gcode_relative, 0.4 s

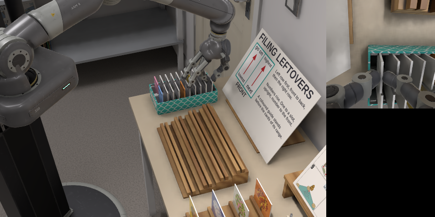R 408 591 889, -8 -10 -99, -66 -74 12, 1, tips 0 -12 175, 30 95 176, 0 12 178, -30 97 176. Base. Camera 1039 -619 1946, -43 61 -67, 84 54 -5

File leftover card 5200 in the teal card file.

G91 G1 X-2.5 Y-2.8 Z46.2 A0.0 B0.0 C0.0 S31.3
M100 (thumb) 0.0 -17.6 0.1
M100 (index) 0.0 16.4 -8.2
M100 (middle) 0.0 18.0 0.5
M100 (ring) 0.0 15.6 -8.9
